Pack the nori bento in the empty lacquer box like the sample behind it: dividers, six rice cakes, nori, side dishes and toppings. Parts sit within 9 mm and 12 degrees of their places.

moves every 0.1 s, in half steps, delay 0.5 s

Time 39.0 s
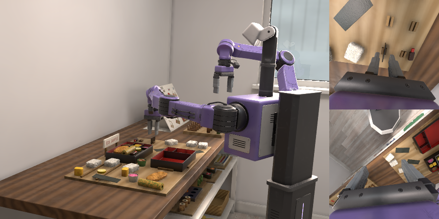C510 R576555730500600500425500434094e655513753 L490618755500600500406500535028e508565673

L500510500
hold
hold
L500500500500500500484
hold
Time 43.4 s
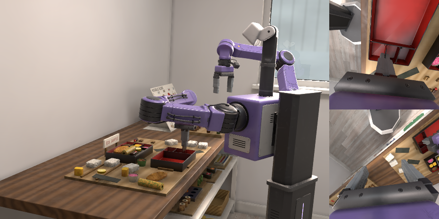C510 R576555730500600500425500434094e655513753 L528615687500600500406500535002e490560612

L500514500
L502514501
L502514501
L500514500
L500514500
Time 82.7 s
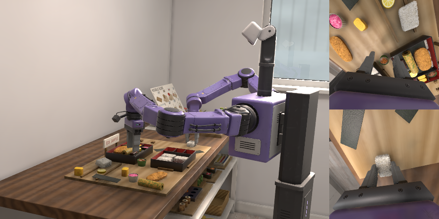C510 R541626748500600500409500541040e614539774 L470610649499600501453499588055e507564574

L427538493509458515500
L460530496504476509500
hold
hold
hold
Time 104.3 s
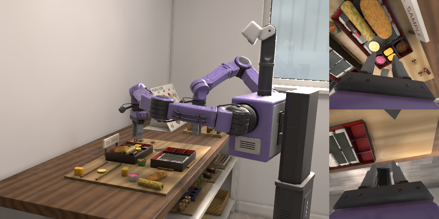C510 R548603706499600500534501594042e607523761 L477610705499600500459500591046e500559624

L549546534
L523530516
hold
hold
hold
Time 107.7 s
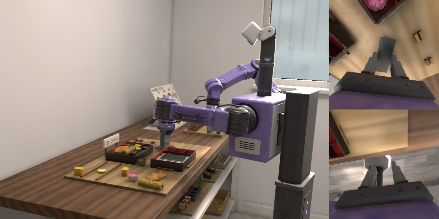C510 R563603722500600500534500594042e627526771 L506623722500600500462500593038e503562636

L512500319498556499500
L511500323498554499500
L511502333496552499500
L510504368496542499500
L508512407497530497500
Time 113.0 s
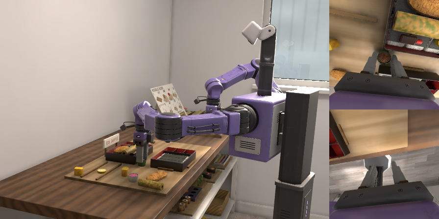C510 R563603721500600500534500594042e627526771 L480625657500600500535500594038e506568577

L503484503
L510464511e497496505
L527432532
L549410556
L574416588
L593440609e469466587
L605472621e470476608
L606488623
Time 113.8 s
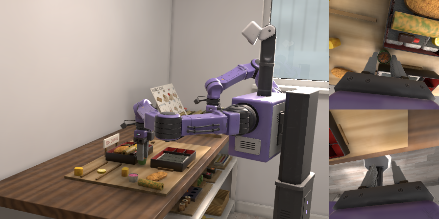C510 R563603721500600500534500594042e627526771 L482620658500600500535500594038e505567578

L596498608501498498500
L580502589
L553520559
L529540532e497522536
L509554513
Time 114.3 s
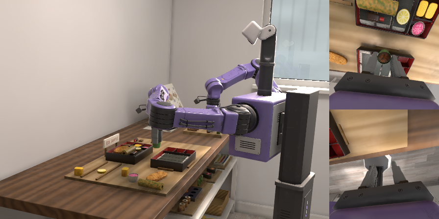C510 R563603721500600500534500594042e627526771 L500608680500600499535501594038e499561596

L501558502
L500550500
L501538498
L500520500
hold
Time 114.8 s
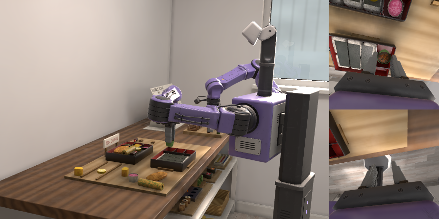C510 R563603721500600500534500594042e627526771 L511612692500600499534501594038e498559609

L500502500
hold
hold
L500500500500500500504
hold
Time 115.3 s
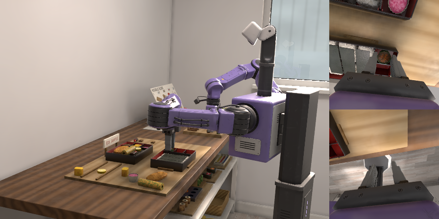C510 R563603721500600500534500594042e627526771 L511621692500600500534500594038e498565609

L498490499
L499474498
L490464485
L477466461500498500500e502490459
L455478428500496500497e506502423
L432488395500494500500e514510392
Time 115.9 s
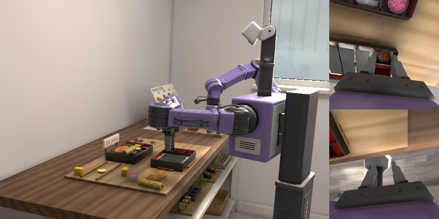C510 R563603721500600500534500594042e627526771 L511621692500600500534500594042e498565609

L416496372500492500500e525510372
L408500360500490500500e537512367
L408500356500490500500e546514371
L406500355498492499500
L404500353498492501500
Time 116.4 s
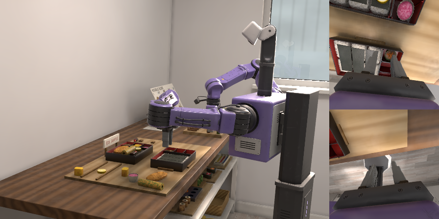C510 R563603721500600500534500594042e627526771 L505615683500600500532500595039e499563599

L404502353498490501500
L408502356498490501500
L410504363498490499500
L422514380
L441528410500494500500
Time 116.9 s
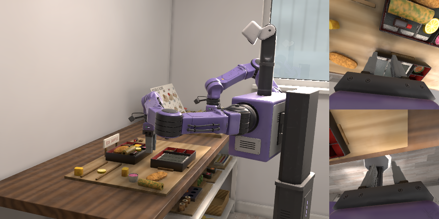C510 R563603721500600500534500594042e627525771 L485615653500600501526499597039e508565572

L463532443
L482522473
L494510490
hold
hold
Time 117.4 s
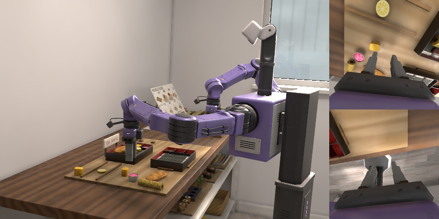C510 R563603721500600500534500594042e627525771 L468617626501600500520499598039e518566559

L500500500
hold
hold
L500508500500504500500
L500516500500508500500
L500524500
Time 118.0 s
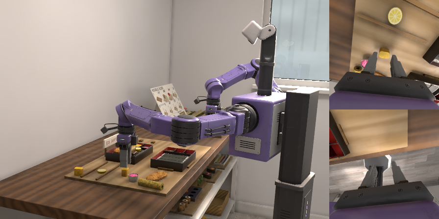C510 R563603721500600500534500594042e627525771 L465620622500600500519500598039e519566558

L499524502
hold
L500508500
hold
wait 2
L500500500500500500497
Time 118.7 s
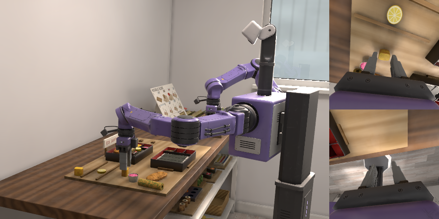C510 R563603721500600500534500594042e627525771 L465623622500600500523500597039e519567558

L500500500500500500496
hold
L502500501500500500497
hold
hold
hold
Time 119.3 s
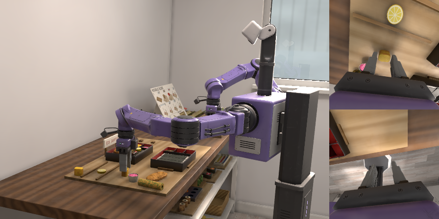C510 R563603721500600500534500594042e627525771 L465624622500600500523500597037e519567558

hold
L501484502
L508464510500494500500
L525432531500480500500e492498508
L547410556500464500500
L575418584498446499500
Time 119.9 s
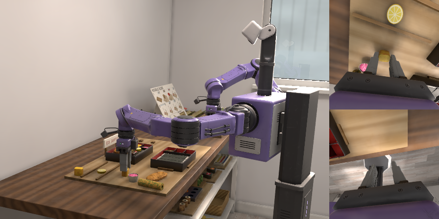C510 R563603721500600500534500594042e627525771 L465624623500600500523500597032e519567558

L596440606498430499500
L609470620498420499500
L612488626500418500500e452482564
L612498626500416500500e449480576
L613500627501416498500e447476592
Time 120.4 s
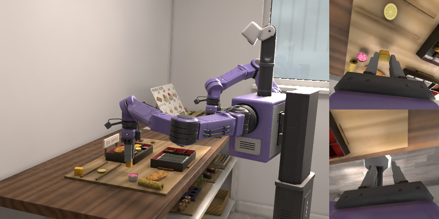C510 R563603721500600500534500594042e627526771 L470613628500600501510499599032e518566559

L613500627501416498500e448470602
L614500625501418498500e454462612
L610500624502418501500e462456620
L606500617502422501500e473454625
L586500597502436501500
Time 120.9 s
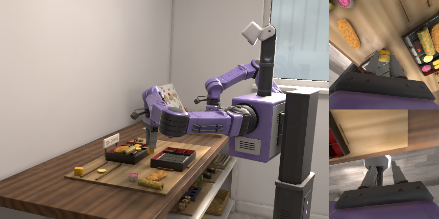C510 R563603721500600500534500594042e627526771 L494607656499600500449500586032e508562574

L564506571501452498500
L537524541502472499500
L518546519
L505560505e492536506
L500562500
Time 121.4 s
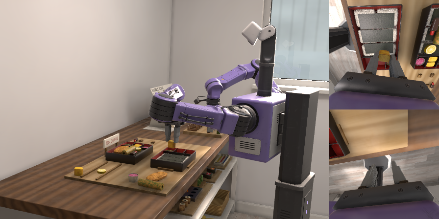C510 R563603721500600500534500594042e627526771 L517607680499600499411499545032e500553598

L500550500
L500536500
L502520501
hold
L500502500
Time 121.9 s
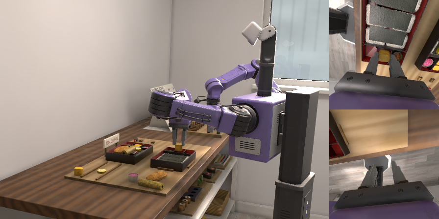C510 R563603721500600500534500594042e627526771 L521616686500600500406500534032e499555605

hold
hold
L500500500500500500504
hold
hold
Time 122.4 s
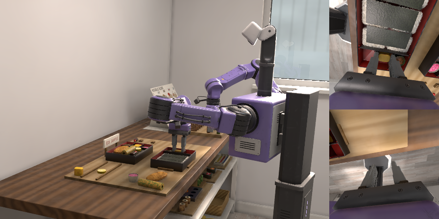C510 R563603721500600500534500594042e627526771 L521621686500600500406500534032e499557605

hold
L500492500
L500476500
L493466488500508500500
L480464468500518500500
L461474436500536500510e509512426
L442486404500554500500e518526391
L427496377498570499500e531538366
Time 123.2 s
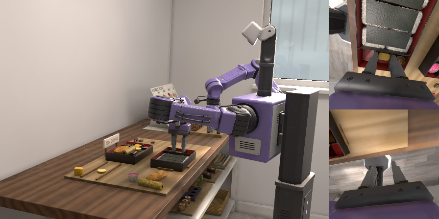C510 R563603721500600500534500594042e627526771 L521621686500600500406500534036e499557605

L420500365498578499500e546540355
L417500360498580499500e560540359
L417500358498582499500
L415502358498582501500
L415502358498582501500
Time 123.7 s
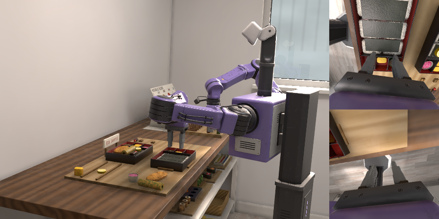C510 R563603721500600500534500594042e627526771 L514615675500600501416499554046e501559588

L415500358499582502500
L415500358500582500500
L417502360500580500500
L420508365498576499500
L431518385498566501500
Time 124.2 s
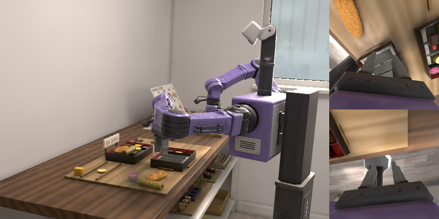C510 R563603721500600500534500594042e627526771 L497615646500600500460500592046e516565562

L449530412498550501500
L469532446499532502500
L484522473
hold
hold
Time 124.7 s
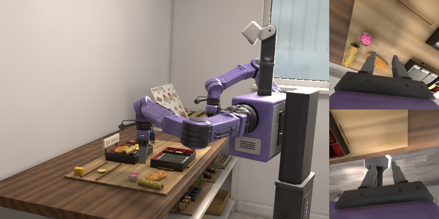C510 R563603721500600500534500594042e627526771 L480615617501600500516499599046e530568549

hold
hold
hold
hold
L502510501
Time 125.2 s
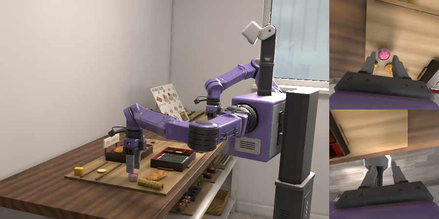C510 R563603721500600500534500594042e627526771 L474620607500600500534500594046e533568547

L502522501
L502528501
L500528500
L500518500
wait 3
L500500500500500500497
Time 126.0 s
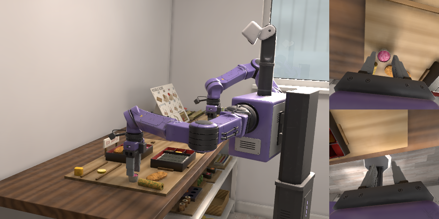C510 R563603721500600500534500594042e627526771 L474624607500600500534500594046e533568547

L500500500500500500496
hold
L500498500500500500497
hold
L500498500500500500497
L500500500
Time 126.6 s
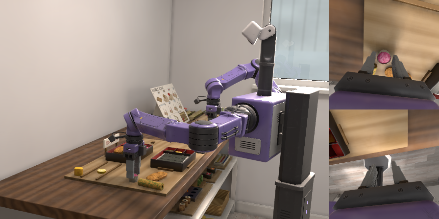C510 R563603721500600500534500594042e627526771 L474625608500600500534500594044e533569547

hold
hold
hold
L503482503
L509460513
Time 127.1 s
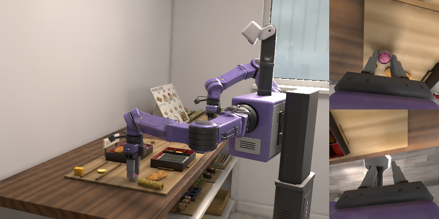C510 R563603721500600500534500594042e627526771 L474625607500600500534500594038e533569547

L529426539
L554408570
L579418601
L596446624
L607476638
L609492642
L613500643e414484585
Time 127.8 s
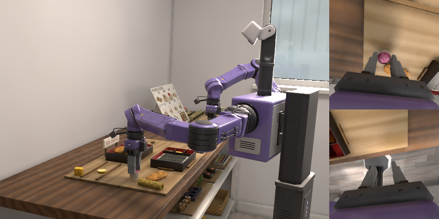C510 R563603721500600500534500594042e627526771 L477617611500600500534500594037e532568548

L613500643
L613502643
L613500643
L613502643e427470661
L612500641e442474673
